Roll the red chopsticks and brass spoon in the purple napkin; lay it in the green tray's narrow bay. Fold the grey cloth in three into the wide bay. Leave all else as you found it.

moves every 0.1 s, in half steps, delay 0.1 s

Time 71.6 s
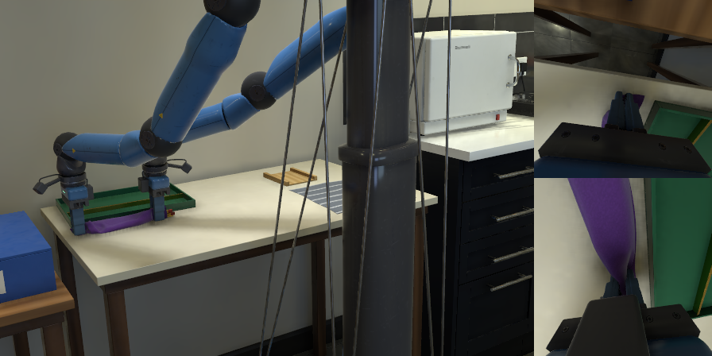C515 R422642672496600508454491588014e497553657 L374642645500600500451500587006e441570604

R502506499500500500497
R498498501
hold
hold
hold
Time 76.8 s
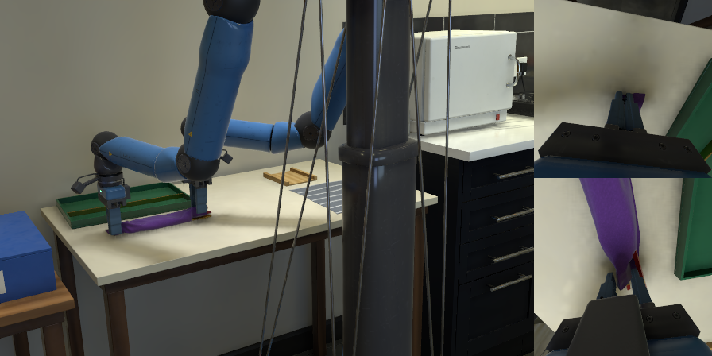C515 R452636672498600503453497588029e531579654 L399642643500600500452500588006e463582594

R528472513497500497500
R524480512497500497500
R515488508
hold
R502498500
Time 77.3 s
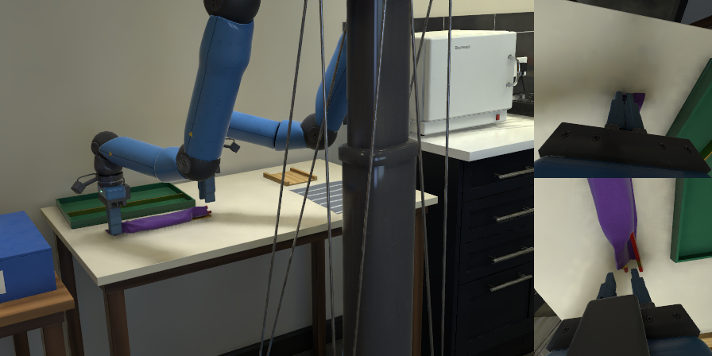C515 R457630675500600500453500588029e534581655 L399642643500600500452500588006e463582594

hold
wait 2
R499504506500498500497
R494508515500496500500
R490512524500490500500
R486518531500488500500
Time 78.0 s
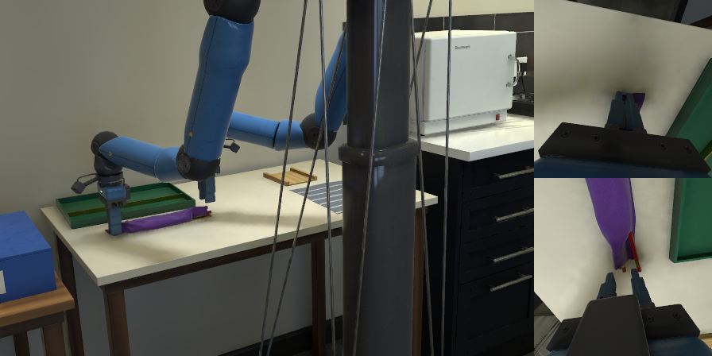C515 R457631676500600500451500587027e533580656 L399642643500600500452500588006e463582594

R488524532500488500500
R491526527500490500500
R494526515500494502500
R499526506
R500518502
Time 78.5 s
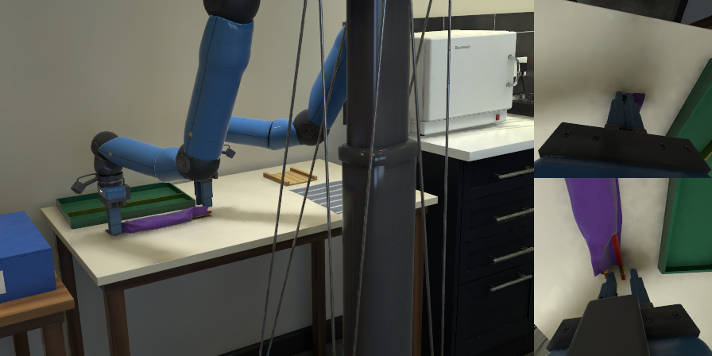C515 R454638683500600500443500582026e530578659 L399642643500600500452500588006e463582594

R500510500
R500504500
hold
R500500500
R500500500500500500473
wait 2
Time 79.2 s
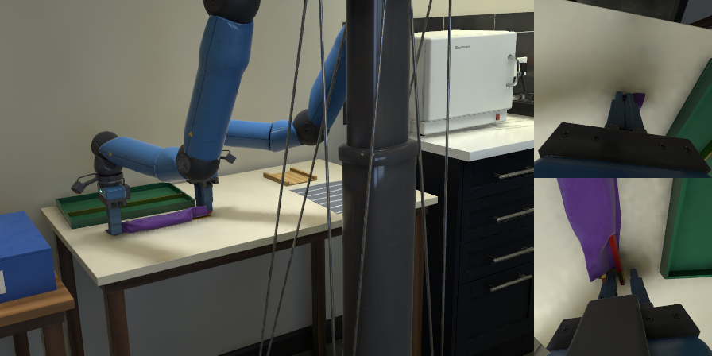C515 R454641684500600500443500582026e530578659 L399642643500600500452500588006e463582594

hold
hold
hold
hold
hold
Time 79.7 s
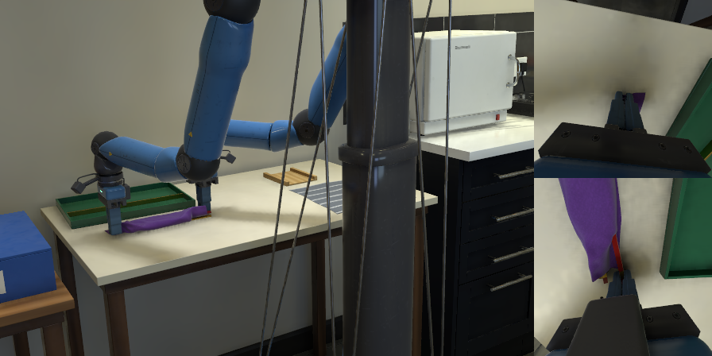C515 R454641684500600500443500582006e530578659 L399642643500600500452500588006e463582594

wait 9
R504500501
R507500504
R513498507
R518498511
R521500514500498498500
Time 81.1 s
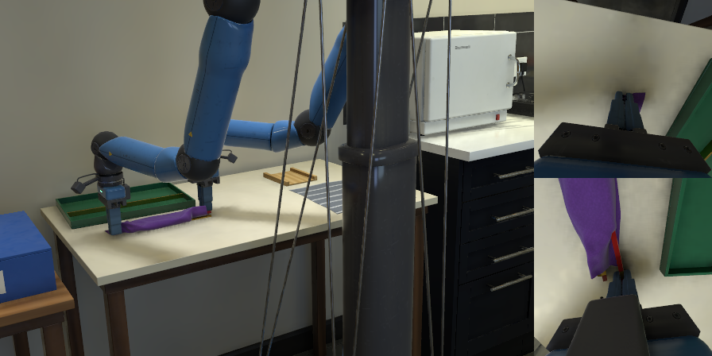C515 R455641684500600500443500582006e531579659 L399642643500600500452500588006e463582594

R523500516
R525498517
R527500517
R530500520
R533500523
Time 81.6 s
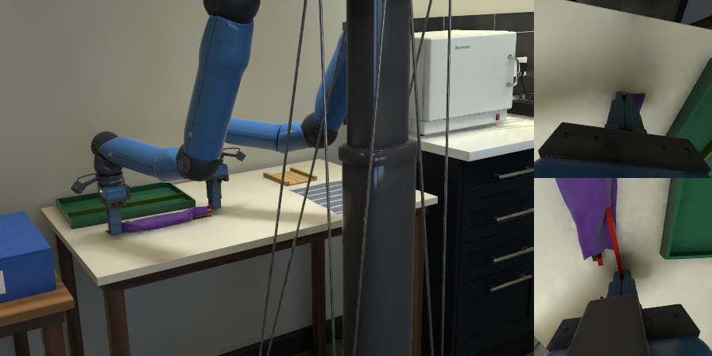C515 R461641689500600500442500582006e536581660 L399642643500600500452500588006e463582594

R539500526
R540498529
R542498529
R542498529
R543500527
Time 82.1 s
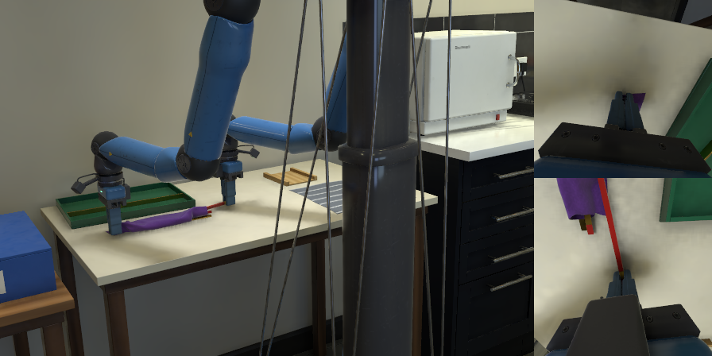C515 R472640696500600500442500582006e543583660 L399642643500600500452500588006e463582594

R540500529
R542500529
R542498529
R541500527
R540500529
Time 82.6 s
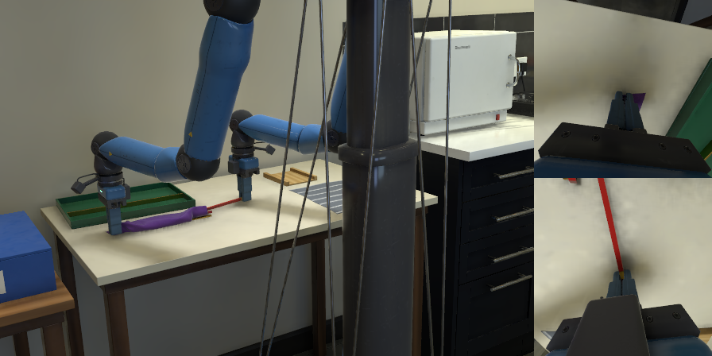C515 R483640704500600500442501582006e549585660 L399642643500600500452500588006e462582594

R542500529
R544500530500502500500
R544500530
R544500530
R542502529502502500500
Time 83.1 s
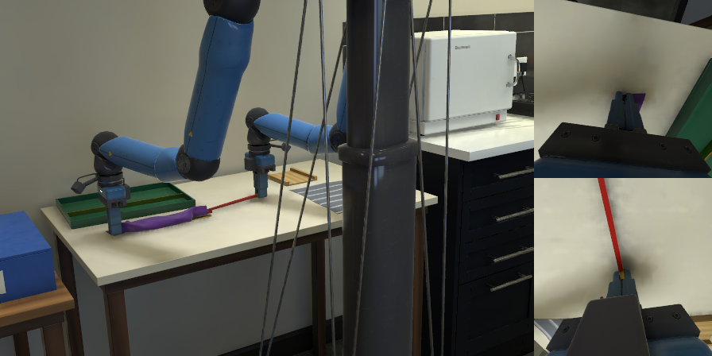C515 R496641713500600499443501582006e555586659 L399642643500600500452500588006e463582594

R541502527
R535504523500502498500
R528506520500502498500
R519504515
R510504509500502498500
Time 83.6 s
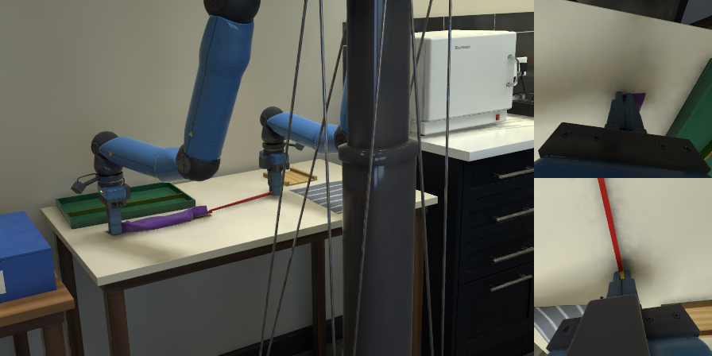C515 R505641720500600500444500583006e557586659 L399642643500600500452500588006e463582594

R505502503
hold
hold
hold
R500502500502502499500
hold
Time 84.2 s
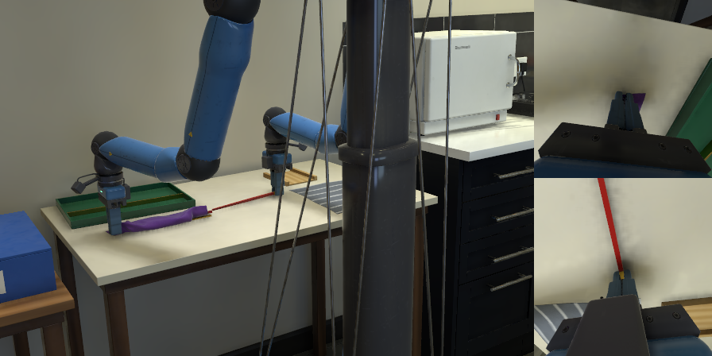C515 R507642721499600499445500584006e558586659 L399642643500600500452500588006e463582594

R502502500
R502504500
R502504500503500497513
hold
hold
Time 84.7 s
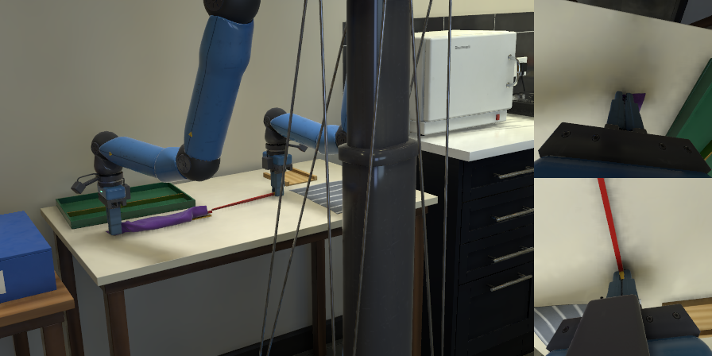C515 R507642721499600500445500584006e558586659 L399642643500600500452500588006e463582594

hold
R500498500
R500490500
R498484500500502500505
R493476494
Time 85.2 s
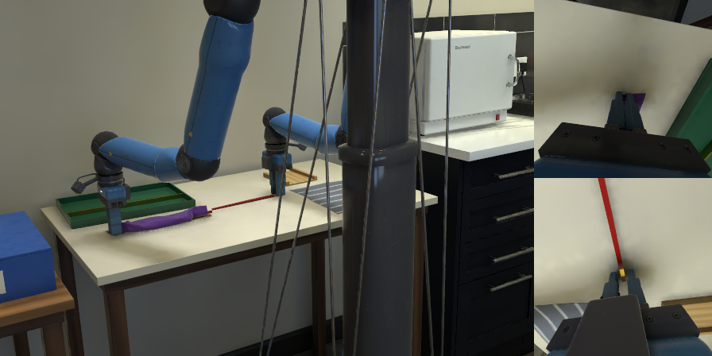C515 R507641721501600501446500584024e558586659 L399642643500600500452500588006e463582594

R485468488
R468470471
R452478455
R437488441500502500500
R425494429500504500500
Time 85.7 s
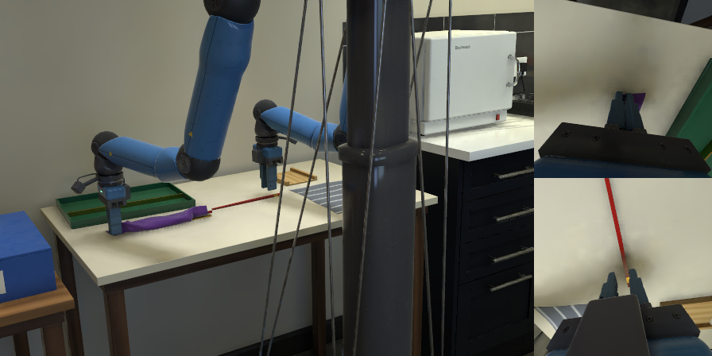C515 R498635713501600501446500584024e556586658 L399642643500600500452500588006e463582594

R422496426
R422498426500502500500
R422498426498504500500
R421496428498504501500
R426498434
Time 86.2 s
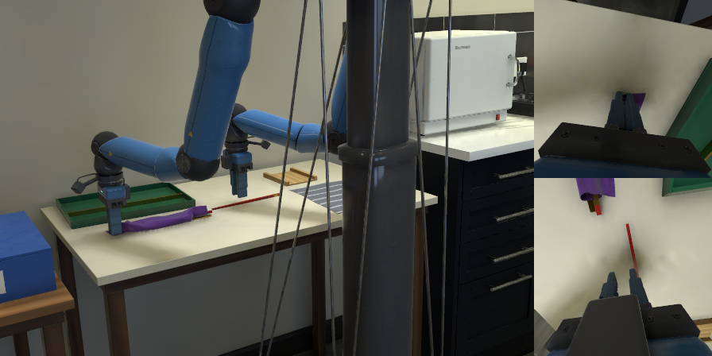C515 R476634692501600501449500586024e548585657 L399642643500600500452500588006e463582594

R433502440500502500500
R442504450500504500500
R454504461
R467504475498502501500
R481502485
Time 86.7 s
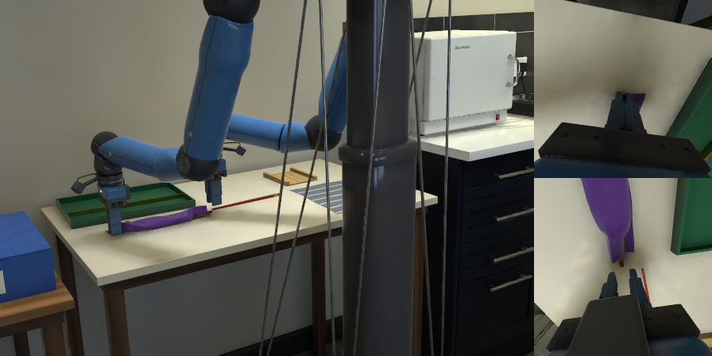C515 R460635678501600501451500587024e537582656 L399642643500600500452500588006e463582594

R491500494
hold
hold
R500504500
R500508500
R500514502500502500500
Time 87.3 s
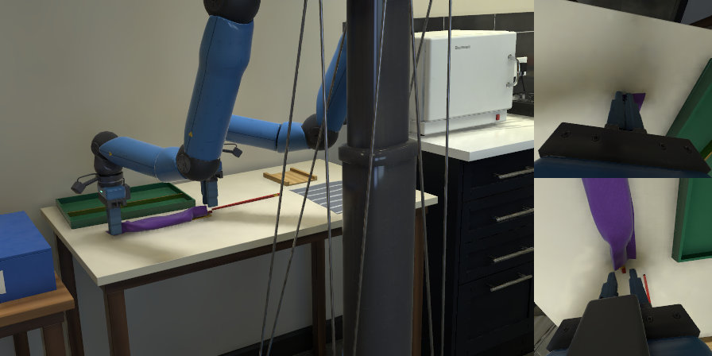C515 R459635677501600500452500588024e535581656 L399642643500600500452500588006e463582594

R500518502
R498520500500502502500
R498520500
R500516500
R500510500
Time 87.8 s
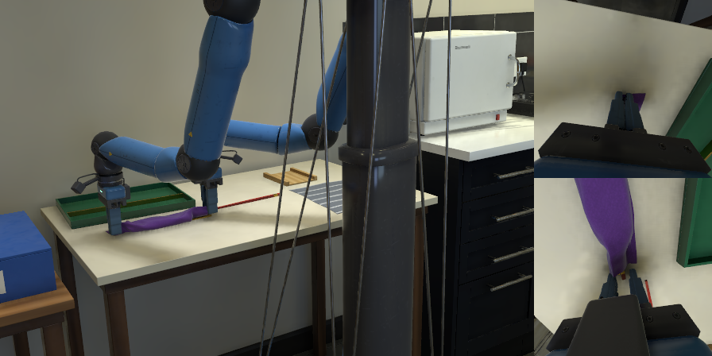C515 R458641677500600500453500588024e535581656 L399642643500600500452500588006e463582594

hold
hold
R500498500501500502476
hold
R500500500500500500500
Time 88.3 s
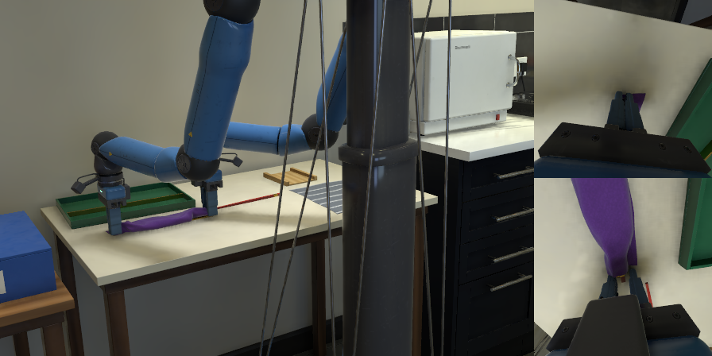C515 R458642677500600500453499588024e535581656 L399642643500600500452500588006e463582594

hold
hold
hold
hold
hold
R504500501
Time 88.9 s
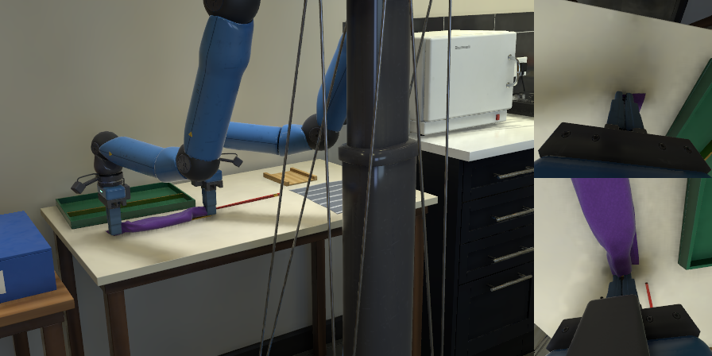C515 R458642677500600500453499588006e535581656 L399642643500600500452500588006e463582594

R507500504
R513498507
R518498509
R522500510
R524500512
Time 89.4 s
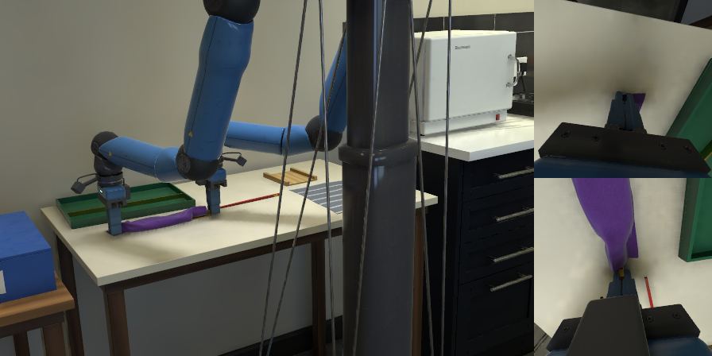C515 R461641679500600500453499588006e538582656 L399642643500600500452500588006e463582594

R526498513
R527498515
R533500517
R536500520
R542500521
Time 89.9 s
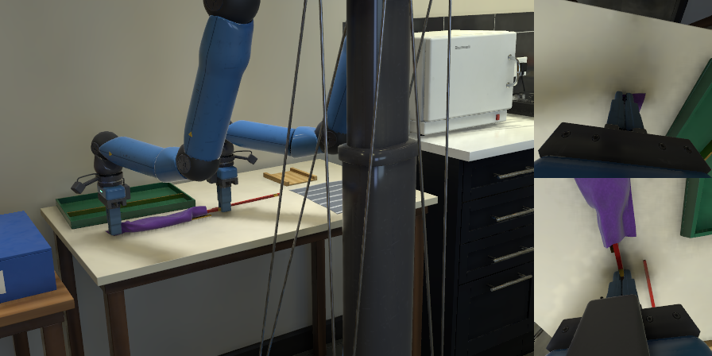C515 R469641683500600500453500588006e544584656 L399642643500600500452500588006e463582594

R545498524
R549498525
R549500525
R547500524
R547500524
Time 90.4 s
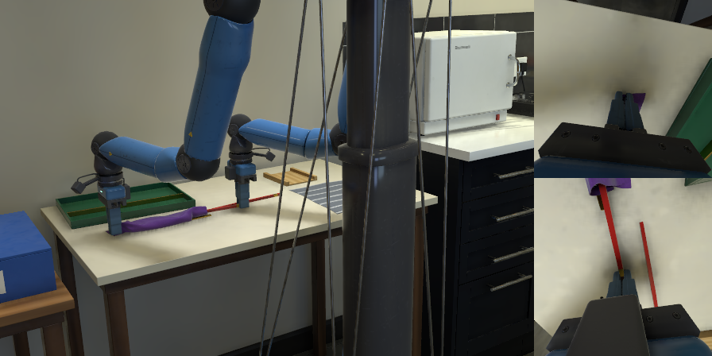C515 R484641691499600500453500588006e555586654 L399642643500600500452500588006e463582594

R547500524500500498500
R545500524
R547498524
R547498524
R547500524
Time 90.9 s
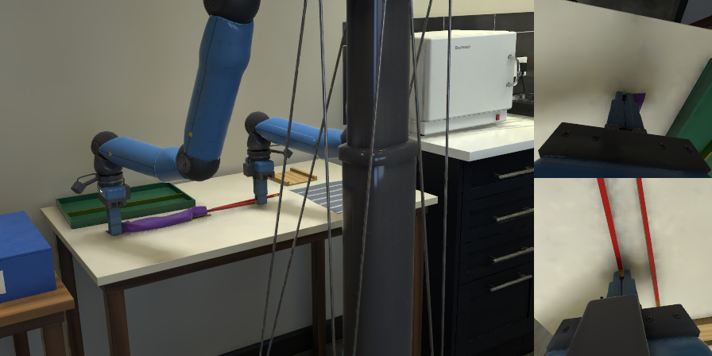C515 R495641697500600500453500588006e560587652 L399642643500600500452500588006e462582594

R547500526
R545500526
R543500525
R538498528500498500500
R533500531500496500500
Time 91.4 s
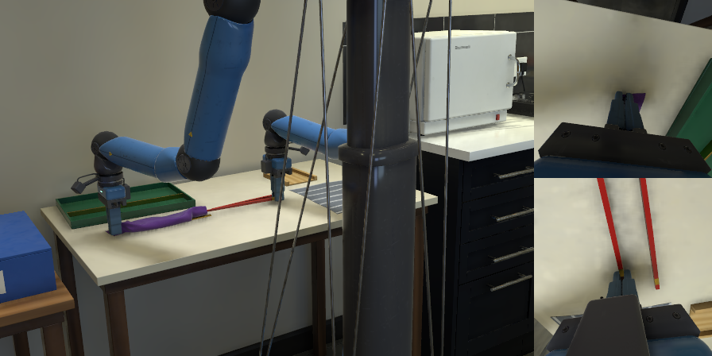C515 R508641704500600500453500588006e565587649 L399642643500600500452500588006e463582594

R522500535500494500500
R511500536500492498500
R504502534500492498500
R497504528500492500500
R495504519
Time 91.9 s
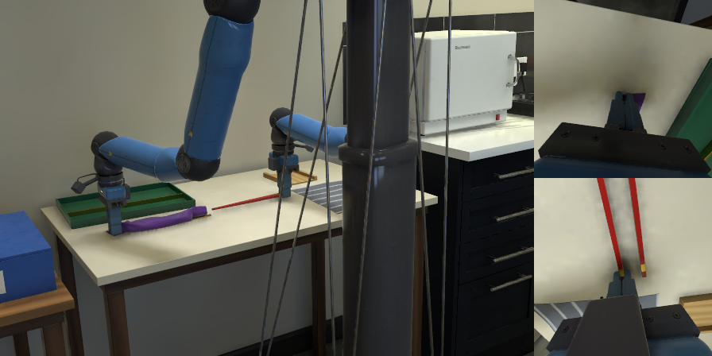C515 R512642714500600500447500585006e563587652 L399642643500600500452500588006e463582594

R495502511502498500500
hold
R500500500
hold
hold
L500500500500500500490
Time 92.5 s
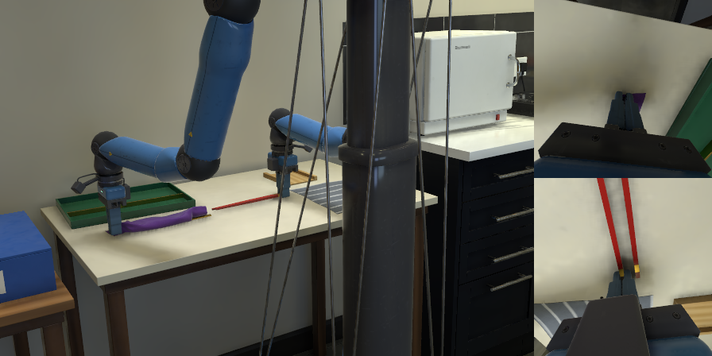C515 R511642716500600500446500584006e562587654 L399642643500600500452500588006e463582594

R500500500
L500498500
R500502500498498500500
L500496500
R500500500500500500510 L500498500500498500527
hold
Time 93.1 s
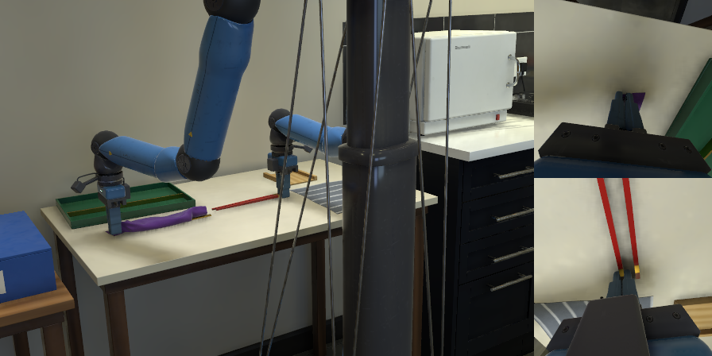C515 R511643716500600500445501583006e562587655 L399641643500600500452500588005e462582594

hold
hold
hold
hold
hold
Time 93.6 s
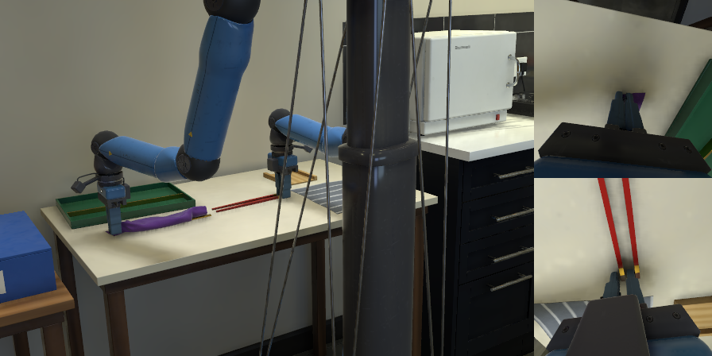C515 R511642716500600500445500584016e562587654 L399641643500600500451500587009e462582594

hold
hold
hold
L502498500
R500494500 L502494500
R500488500500500500505 L500488500
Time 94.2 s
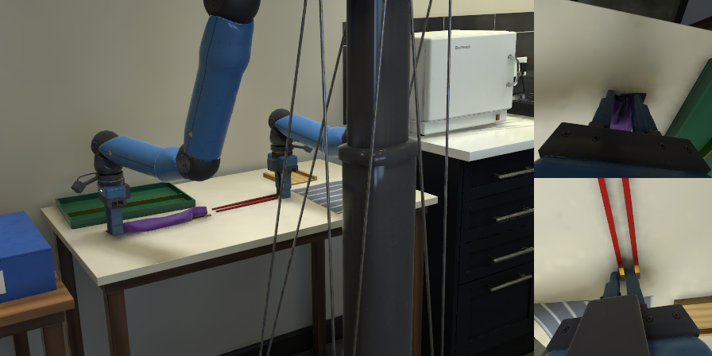C515 R511642716500600500445500584016e562587654 L399641643500600500451500587032e463582594

R496478499 L500478500
R493470496 L503472505
R475470492 L509472515
R456472487500502500507 L514474526
R435476479 L523478541
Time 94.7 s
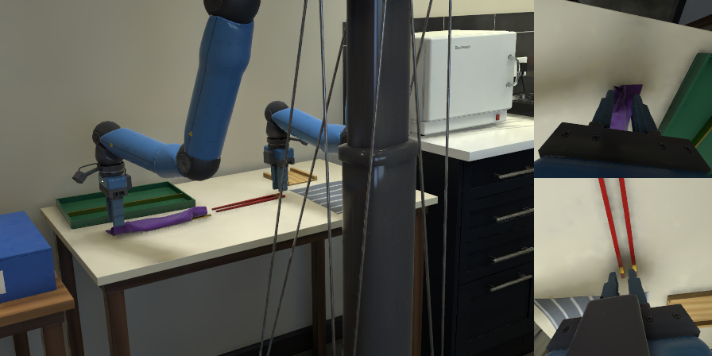C515 R505635714500600500446500584028e559587656 L401634646500600500451500587032e463582596

R419482471498502500500 L530484553
R407484470 L533488558
R403486469500504502504 L533488558500498498500
R403486467 L532486560
R405486468500504502500 L533488558
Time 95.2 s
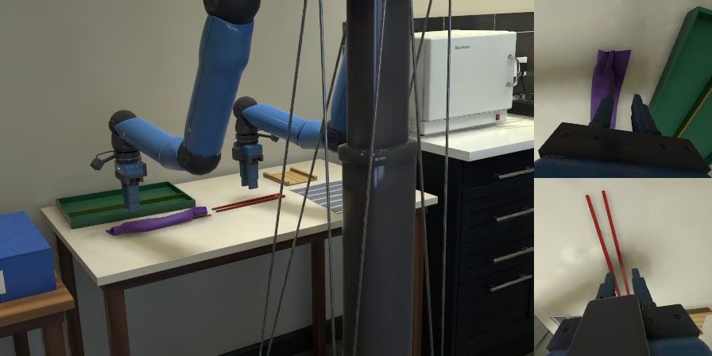C515 R483631707500600500448500585032e549584661 L409631660500600500450500587032e463581601

R413486470 L532488553
R424488474500502500500 L527490546502498500500
R445490482 L520492534
R466494489 L513496522
R483496494 L506498510
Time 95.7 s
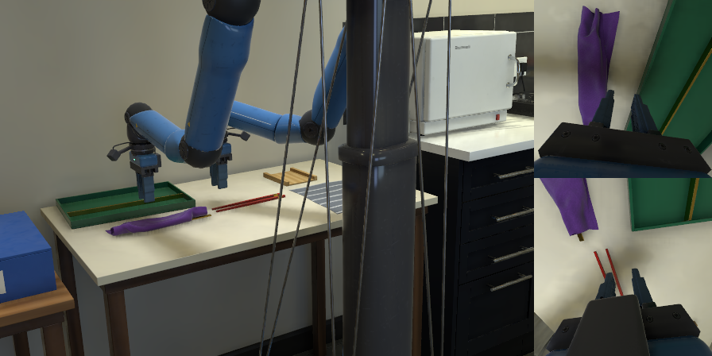C515 R463628700501600500449500586032e534579664 L416628673500600500450500586032e463578608

hold
L500498500
hold
hold
B499507500
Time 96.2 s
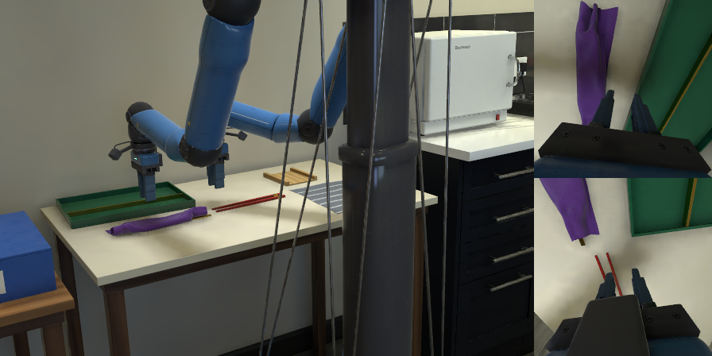C515 R462628699500600500449500586032e533579664 L416628673500600500450500586032e463578609

B496519500
B493531500
B492538500
B492542501
B492540501
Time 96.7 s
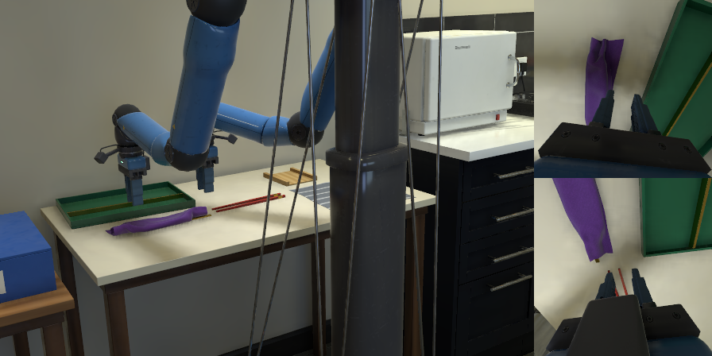C515 R451628685500600500449500586032e522579651 L405628659500600501450500586032e452578595

B493533500
R505502505 B495523500
B498511500
hold
hold
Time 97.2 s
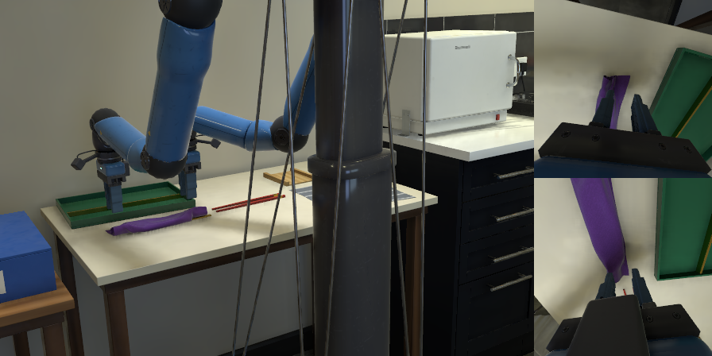C515 R444628676501600500449500586032e515579642 L399628650500600501450499586032e446578586

hold
hold
hold
hold
hold
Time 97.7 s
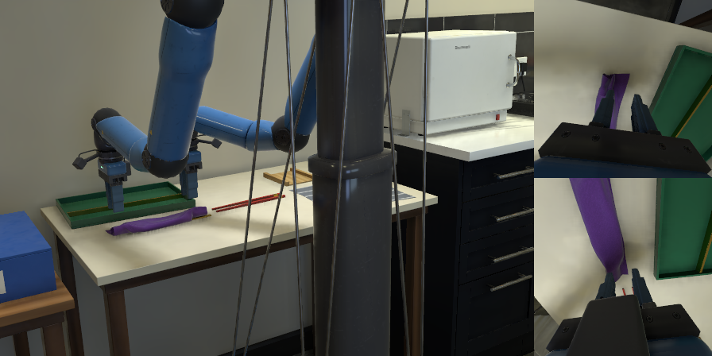C515 R444628677500600500449500586032e516579642 L399628651500600501449500586032e446578586

hold
R503508505500500500493 L500508502500500500493
R502516509500502500486 L495516503500500500486
R501522511 L493522502500502500500
R499524510500502500481 L493524502500502500485
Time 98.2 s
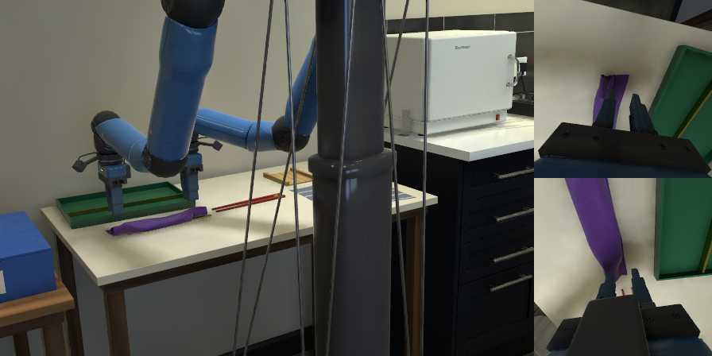C515 R445630678500600500450500587023e516579642 L398630651500600500450500586020e445578587

R501526511 L493526502
R503526511 L493526502
R502526507 L498526500
R504526499 L500526498
R503524495 L501526496
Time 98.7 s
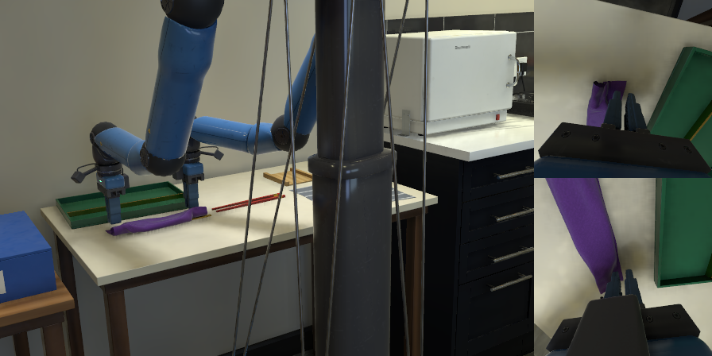C515 R445638681500600500450501587012e515578643 L397638652500600500450500587012e444577588

R503522495 L501522496
R500516498 L501516496
R500510500500502502500 L502510499
R500506500 L500506500
R502504500500500500500 L500502502
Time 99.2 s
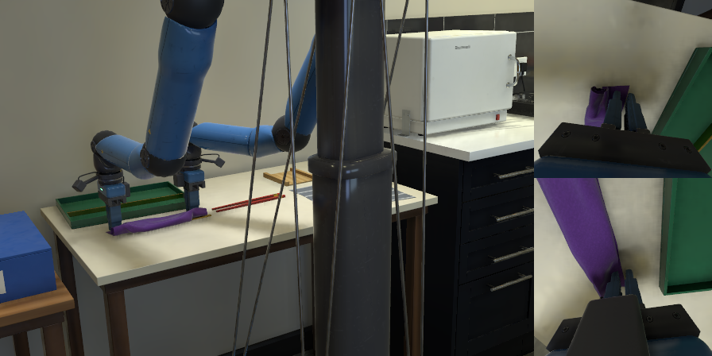C515 R446642680500600500451500587012e516579643 L397643651500600500450500587012e445577587

R499506504 L497502505
R496506509 L494502509
R492504515 L492502515
R489504518 L491502518
R489504520 L489502518
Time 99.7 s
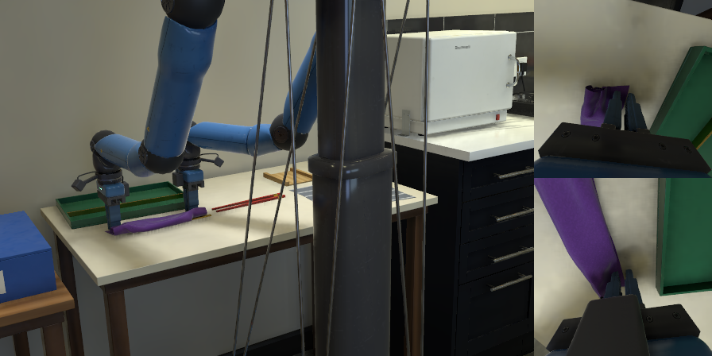C515 R444642682500600499451501587012e515578644 L396643653500600500450500587012e443576589

R491504520 L490502516
R492504516 L490502514500502500500
R493504513 L493500513
R496498507 L496496509
R499494504502500500505 L499490504500500500506
